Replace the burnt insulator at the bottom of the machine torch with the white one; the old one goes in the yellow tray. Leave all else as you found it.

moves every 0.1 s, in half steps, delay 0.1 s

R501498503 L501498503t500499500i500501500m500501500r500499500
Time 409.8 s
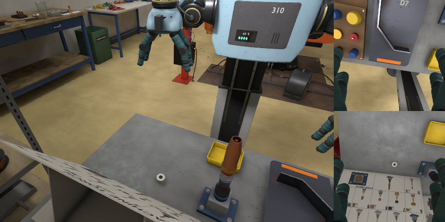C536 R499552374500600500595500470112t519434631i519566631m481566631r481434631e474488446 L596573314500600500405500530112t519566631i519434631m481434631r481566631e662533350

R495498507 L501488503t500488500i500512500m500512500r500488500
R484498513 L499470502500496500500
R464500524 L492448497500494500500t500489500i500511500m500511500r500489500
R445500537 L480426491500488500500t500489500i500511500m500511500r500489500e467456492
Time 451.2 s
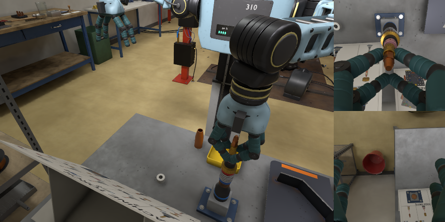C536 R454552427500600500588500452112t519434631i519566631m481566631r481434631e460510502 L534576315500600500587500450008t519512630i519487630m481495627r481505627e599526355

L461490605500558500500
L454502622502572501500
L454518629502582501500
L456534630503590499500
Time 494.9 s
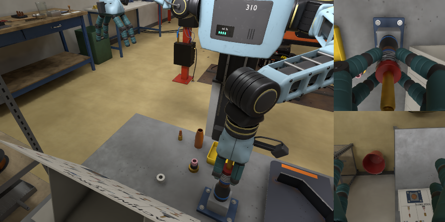C536 R454552427500600500588500452112t519434631i519566631m481566631r481434631e460510502 L536598318500600500454500411014t519514631i519484631m481484631r481516631e604535353

Li500501500m500504500
Lt500496498i500506498m500505498r500495498
Lt500492496i500512495m500510496r500490495
Lt500491496i500514494m500512495r500488494
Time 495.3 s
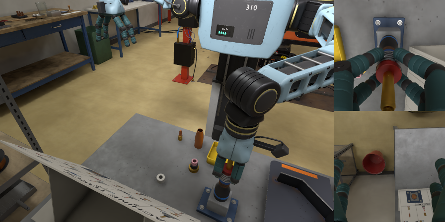C536 R454552427500600500588500452112t519434631i519566631m481566631r481434631e460510502 L536598318500600500454500411007t519511631i519487631m481487631r481512631e604535353

Li500513494m500512495r500488495
L502494501t500493497i500513494m500513494r500487494
L502484501
L502470501
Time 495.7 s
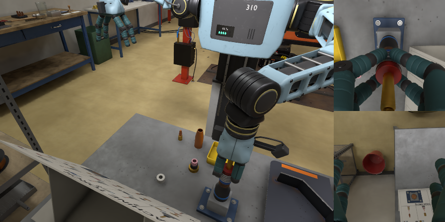C536 R454552427500600500588500452112t519434631i519566631m481566631r481434631e460510502 L536598318500600500454500411001t519507629i519490630m481487630r481511630e604535353

L502454501t499495498i500513494m500514494r500486494
L502442501t499493497i500515493m500516493r500484492
L502436501t499492496i500517491m500518491r500482490
L502432501m500519491r500481490
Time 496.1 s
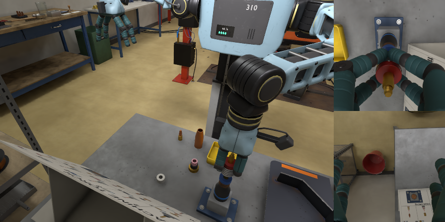C536 R454552427500600500588500452112t519434631i519566631m481566631r481434631e460510502 L536591318500600500454500411000t519506628i519491629m481487630r481511630e605533353

L502432501t499494497i500515492m500518492r500482491
L502432501m500517492r500483492
L502438501t499494497i500515492m500518491r500482491
L502444501
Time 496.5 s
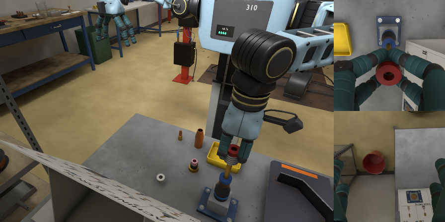C536 R454552427500600500588500452112t519434631i519566631m481566631r481434631e460509502 L536580318500600500454500411000t519505628i519492629m481488630r481511630e604527353

L503462502
L503478502t499498499i500509496m500512495r500488495
Lt499497499i500511495m500513494r500486494
Lt499495498i500513494m500515493r500484492
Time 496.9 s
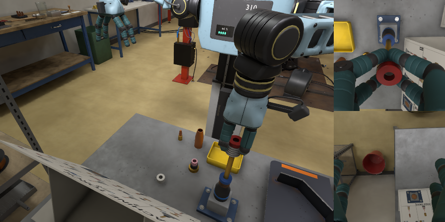C536 R454552427500600500588500452112t519434631i519566631m481566631r481434631e460510502 L536575318500600500454500411000t519506628i519492629m481488630r481512630e604525354

Lt499493496i500515492m500518491r500481490
Lt499492496i500516492r500480490
L496496512t499493496i500515492r500481490
L484492530i500516492m500518491
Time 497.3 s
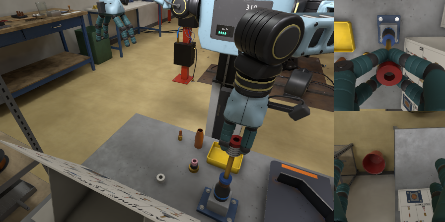C536 R454552427500600500588500452112t519434631i519566631m481566631r481434631e460510502 L536575318500600500454500411000t519505628i519492629m481488630r481511630e604525354

L474490548
L466492559
L463494564
L461498563
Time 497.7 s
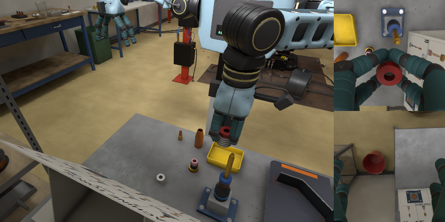C536 R454552427500600500588500452112t519434631i519566631m481566631r481434631e460510502 L531574326500600500454500411000t519505628i519492629m481488630r481511630e602525354

L463502560
L467508555
L473512549
L476516544
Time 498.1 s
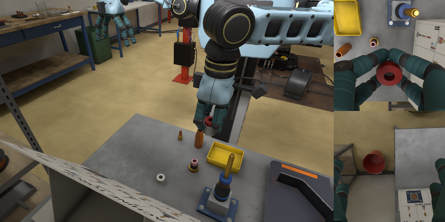C536 R454552427500600500588500452112t519434631i519566631m481566631r481434631e460509502 L525575334500600500454500411000t519505628i519492629m481488630r481511630e600525355

L480520540
L480522535
L483526532
L484526530
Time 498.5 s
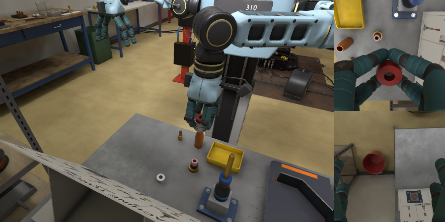C536 R454552427500600500588500452112t519434631i519566631m481566631r481434631e460509502 L521578340500600500454500411000t519505628i519492629m481488630r481511630e597526356

L485528529
L486530527
L487532525
L491534523
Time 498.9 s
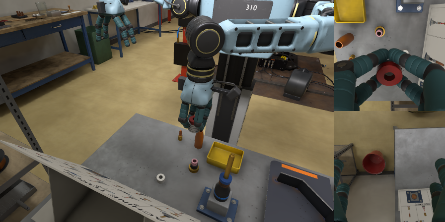C536 R454552427500600500588500452112t519434631i519566631m481566631r481434631e460509502 L518583345500600500454500411000t519505628i519492629m481488630r481511630e595528357

L490534522
L491534520
L491536520
L492536519
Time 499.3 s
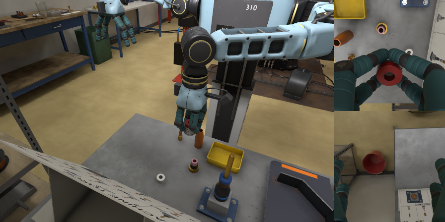C536 R454552427500600500588500452112t519434631i519566631m481566631r481434631e460509502 L516590348500600500454500411000t519505628i519492629m481488630r481511630e592531358

L492536519
L492536519
L493538517
L493538517
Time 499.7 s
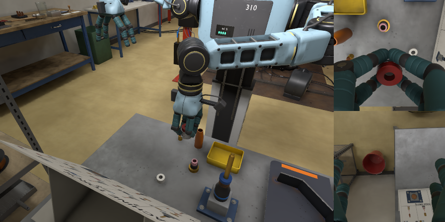C536 R454552427500600500588500452112t519434631i519566631m481566631r481434631e460509502 L514596351500600500454500411000t519505628i519492629m481488630r481511630e591534359

L493538517
L493538517
L494538515
L494540515
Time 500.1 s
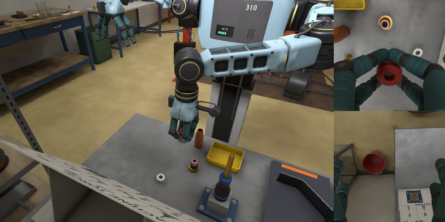C536 R454552427500600500588500452112t519434631i519566631m481566631r481434631e460509502 L513603354500600500454500411000t519505628i519492629m481488630r481511630e589538360

L495540514
L495540514
L495542514
L496542512
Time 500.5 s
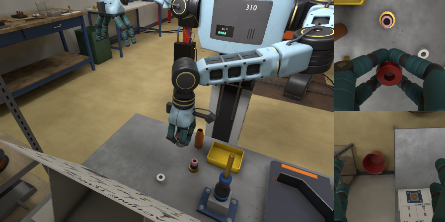C536 R454552427500600500588500452112t519434631i519566631m481566631r481434631e460509502 L511609355500600500454500411000t519505628i519492629m481488630r481511630e587540361

L496542512
L498542510
L498542510
L499546509
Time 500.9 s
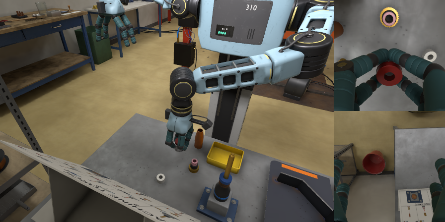C536 R454552427500600500588500452112t519434631i519566631m481566631r481434631e460509502 L510617357500600500454500411000t519505628i519492629m481488630r481511630e585545363

L500546507
L501548506
L502548504
L503550502
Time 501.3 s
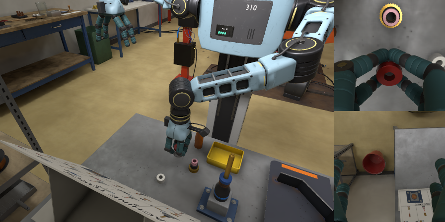C536 R454552427500600500588500452112t519434631i519566631m481566631r481434631e460509502 L510624358500600500454500411000t519505628i519492629m481488630r481511630e584548365

L503548502
L504544501
L503532499
L502518501
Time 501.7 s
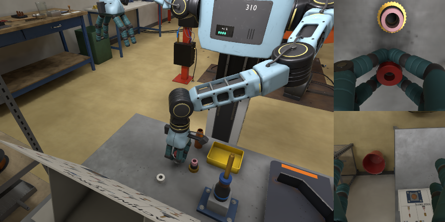C536 R454552427500600500588500452112t519434631i519566631m481566631r481434631e460509502 L510632358500600500454500411000t519505628i519492629m481488630r481511630e582552367

hold
hold
hold
L504500501i500515492
Lt499500499i500507496m500511495r500489494
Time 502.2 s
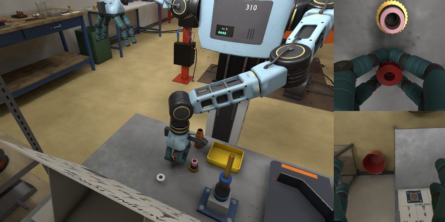C536 R454552427500600500588500452112t519434631i519566631m481566631r481434631e460509502 L510634358500600500454500411000t519505628i519492629m481488630r481511630e582553368

Lt499512502i500493500m500496499r500504499
Lt499520503i500482502m500486501r500514501
L502500501t499521503i500480502m500484501r500515501
Li500481502m500485502r500514501
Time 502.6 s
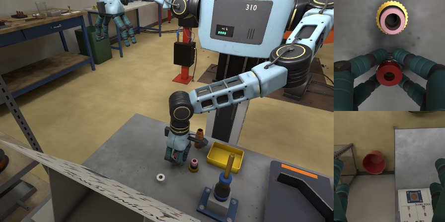C536 R454552427500600500588500452112t519434631i519566631m481566631r481434631e460509502 L510634358500600500454500411012t519515629i519487629m481484629r481516630e582553368

Lt500505501i500492501m500493501r500507501
Li500498500m500498500r500502500
Lt500499500i500501500m500501500
Lr500499500
L504494501i500501500
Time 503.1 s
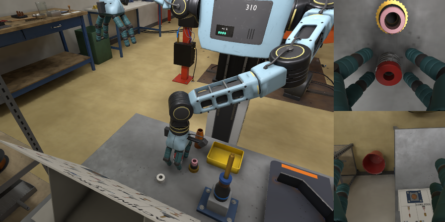C536 R454552427500600500588500452112t519434631i519566631m481566631r481434631e460509502 L510634358500600500454500411039t518527631i519472631m481472631r481528631e582553369

L504476501
L503452499500502500500
L503424499498512496500
L501400498495526489500
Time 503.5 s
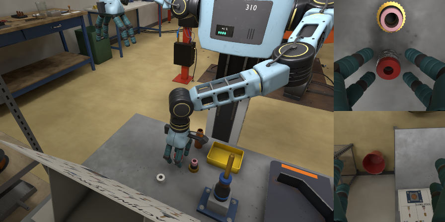C536 R454552427500600500588500452112t519434631i519566631m481566631r481434631e460509502 L510630358500600500453500412038t518527631i519473631m481473631r481527631e582552367

L502378494486546481500
L502364490479566474500
L514358483470582469500
L527364475464594468500
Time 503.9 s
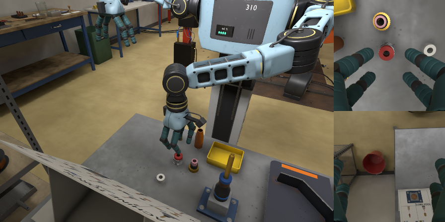C536 R454552427500600500588500452112t519434631i519566631m481566631r481434631e460509502 L510608356510599488428499431038t518527631i519473631m481473631r481527631e580538366

L553392459457600470500e534408475
L575428445453602477500
L596466435451602483500
L607496430449602489500
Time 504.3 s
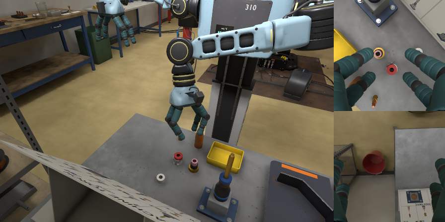C536 R454552427501600500588500452112t519434631i519566631m481566631r481434631e460509502 L517594349509592462404498473038t518527631i519473631m481473631r481527631e585527362

L615518429449600496500
L615534426452596503500
L595538420463580508500
L566534412473560508500
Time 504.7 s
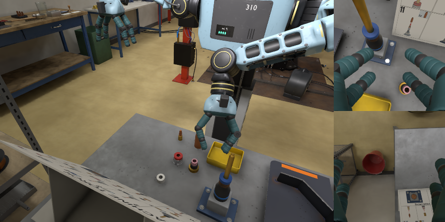C536 R454552427501600500588499452112t519434631i519566631m481566631r481434631e460509502 L534597335482577439404499528038t518527631i519473631m481473631r481527631e608520353

L527522412484536506500
L497512417
L481504433e488506499
L478500448500502500500e480498501
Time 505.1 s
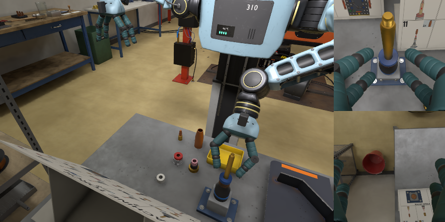C536 R454552427500600500588500452112t519434631i519566631m481566631r481434631e460509502 L537600320466571438412500548038t518527631i519473631m481473631r481527631e622522351

L484498467
hold
hold
hold
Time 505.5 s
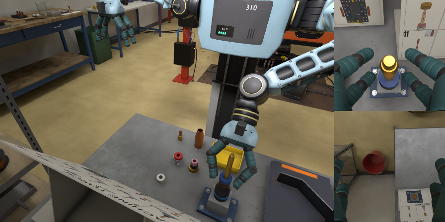C536 R454552427500600500588500452112t519434631i519566631m481566631r481434631e460510502 L535600316466571438412500548038t518527631i519473631m481473631r481527631e620522351

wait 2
Lm500505500r500495500
hold
Lm500505500r500495500
Lm500505500r500494500
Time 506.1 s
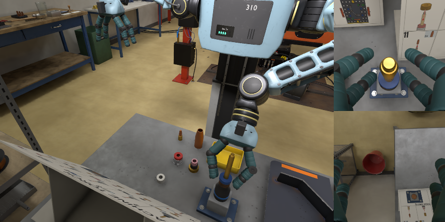C536 R454552427500600500588500452112t519434631i519566631m481566631r481434631e460509502 L535600316466571438412500548038t518527631i519473631m481476631r481523631e620522351

Lm500506500r500494500
hold
Lm500505500r500494500
Lm500506500
Lr500493499
Lr500491498
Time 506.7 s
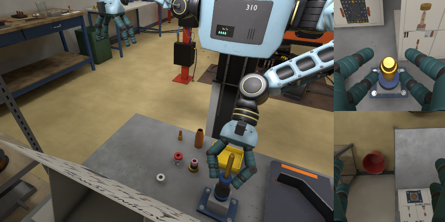C536 R454552427500600500588500452112t519434631i519566631m481566631r481434631e460509502 L535600316466571438412500548038t518527631i519473631m481478633r481521632e620522351

Lr500490497
hold
hold
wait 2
L504500501
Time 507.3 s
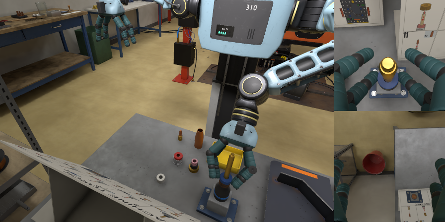C536 R454552427500600500588500452112t519434631i519566631m481566631r481434631e460509502 L535600316466571438412500548038t518527631i519473631m481478633r481519632e620522351

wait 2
L504486501
L504468501
L504448501
L504436501
L504430501
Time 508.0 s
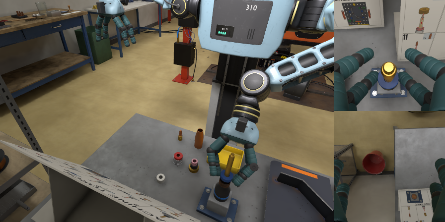C536 R454552427501600500588500452112t519434631i519566631m481566631r481434631e460509502 L535597316466571438412500548038t518527631i519473631m481478633r481519632e621520352

L504428501
L504426501
L504428501e512462511
L504434501
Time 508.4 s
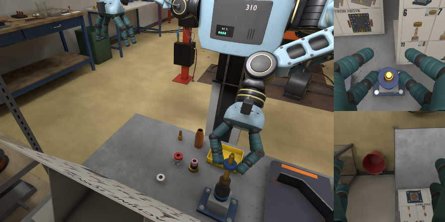C536 R454552427501600500588500452112t519434631i519566631m481566631r481434631e460509502 L535584316466571438412500548038t518527631i519473631m481478633r481520632e624513353

L503440502
L503458502
hold
hold
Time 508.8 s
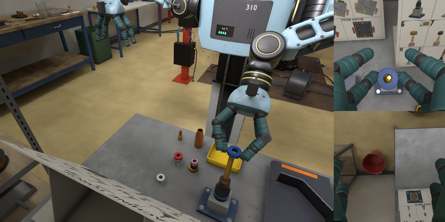C536 R454552427500600500588500452112t519434631i519566631m481566631r481434631e460509502 L535575316466571438412500548038t518527631i519473631m481478633r481519632e626509355

hold
hold
hold
hold
L508492520
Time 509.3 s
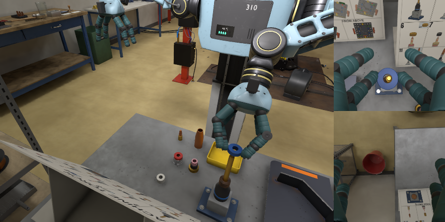C536 R454552427500600500588500452112t519434631i519566631m481566631r481434631e460509502 L535575316466571438412500548038t518527631i519473631m481478633r481519632e626509355

L515488542
L521486575
L524490602e512482508
L519500623e495482507
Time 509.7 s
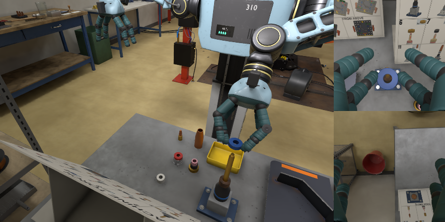C536 R454552427501600500588500452112t519434631i519566631m481566631r481434631e460509502 L537573323466571438412500548038t518527631i519473631m481478633r481519632e628508355

L510512633e472484505
L494530635e441494501
L479548629e413506498
L466566620
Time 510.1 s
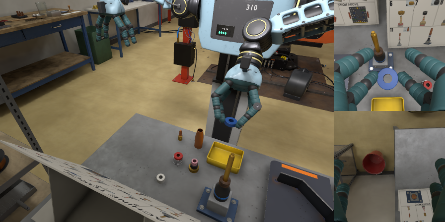C536 R454552427500600500588500452112t519434631i519566631m481566631r481434631e460509502 L538576344466570438412500548038t518527631i519473631m481478633r481519632e621506356

L454578609
L450592597
L451600585
L459604566
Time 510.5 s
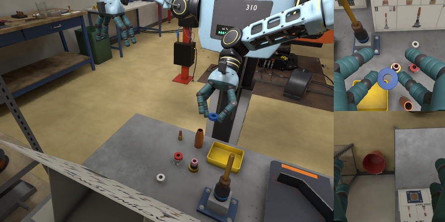C536 R454552427500600500588500452112t519434631i519566631m481566631r481434631e460509502 L532587359466571438412501548038t518527631i519473631m481478633r481519632e606511356

L469600552
L483586532
L493566517e466542510
L500540507e480522508
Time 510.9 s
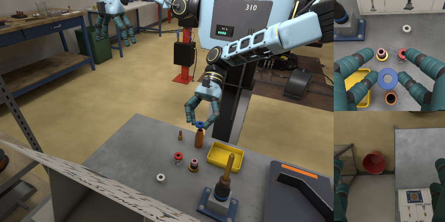C536 R454552427500600500588500452112t519434631i519566631m481566631r481434631e460509502 L525603368467571438412501548038t518527631i519473631m481478633r481519632e592522359

L502520504
hold
hold
hold
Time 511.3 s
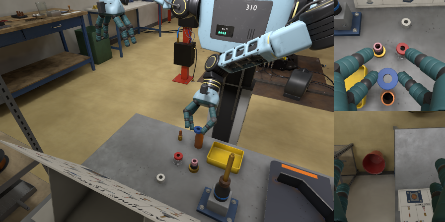C536 R454552427500600500588500452112t519434631i519566631m481566631r481434631e460509502 L525608369466571438412500548038t518527631i519473631m481478633r481519632e589525360

hold
L511498515
L520502531
L523512538
L520524534
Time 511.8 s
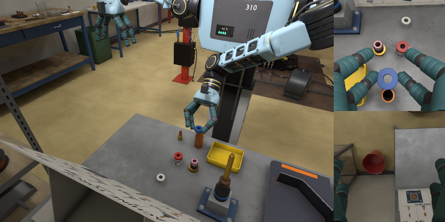C536 R454552427500600500588500452112t519434631i519566631m481566631r481434631e460509502 L527608372466571438412500548038t518527631i519473631m481478633r481519632e588526360

L514528522
L508524513
L505516506
hold
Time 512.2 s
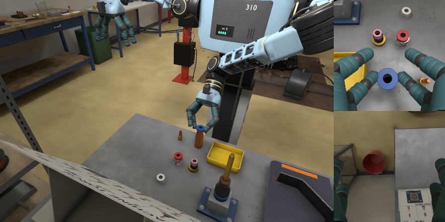C536 R454552427500600500588500452112t519434631i519566631m481566631r481434631e460509502 L528612375466571438412500548038t518527631i519473631m481478633r481519632e586529361

hold
hold
Lm500505499r500498499
Lm500502500r500499500
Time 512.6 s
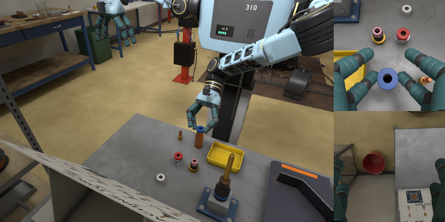C536 R454552427500600500588500452112t519434631i519566631m481566631r481434631e460509502 L529613375466571438412500548038t518527631i519473631m481478633r481519632e586529361

Lt500501500i500499500m500499500r500501500
Lm500498500r500501500
Lt500499500i500502500
hold
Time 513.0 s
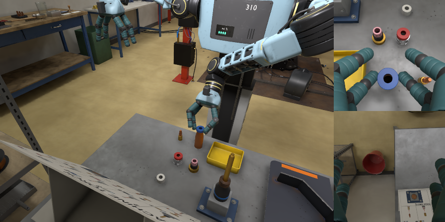C536 R454552427500600500588500452112t519434631i519566631m481566631r481434631e460509502 L529613375466571438412500548039t518528631i519472631m481477633r481520632e586529361

hold
Lm500499500r500501500
Lm500498500r500502500
Lm500494499r500507499
Lm500496498r500505499
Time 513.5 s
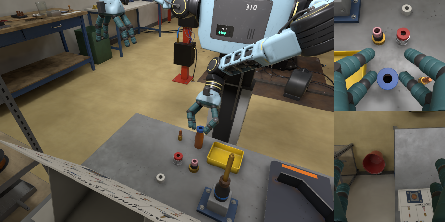C536 R454552427500600500588500452112t519434631i519566631m481566631r481434631e460509502 L529613375466571438412500548035t518526631i519474631m481475633r481522632e586529361

Lm500499498
L503496499
L503478499
L504458498m500501500
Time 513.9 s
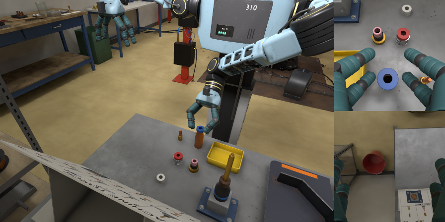C536 R454552427500600500588500452112t519434631i519566631m481566631r481434631e460509502 L529613375466571438412500548035t518526631i519474631m481473631r481526631e586529361

L510444478
L520442453
L532456415
L541472388
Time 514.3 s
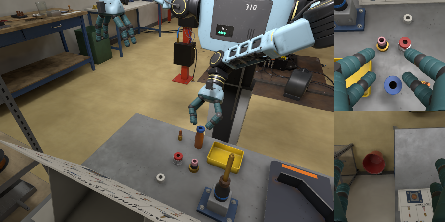C536 R454552427501600500588500452112t519434631i519566631m481566631r481434631e460509502 L530605371466571438412500548035t518526631i519474631m481474631r481526631e591524359

L548488371
L550496362i500499500e601474477
L546500359e597484482
L538502358e593504485
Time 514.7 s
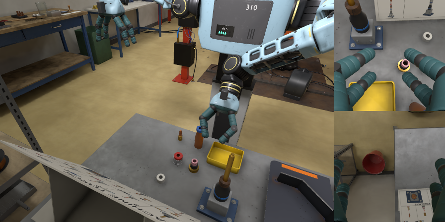C536 R454552427501600500588500452112t519434631i519566631m481566631r481434631e460509502 L537603350466571438412500548036t518526631i519474631m481474631r481526631e607518354

L524502363e580526487
L510502370e561536489
L494500389
L482498410
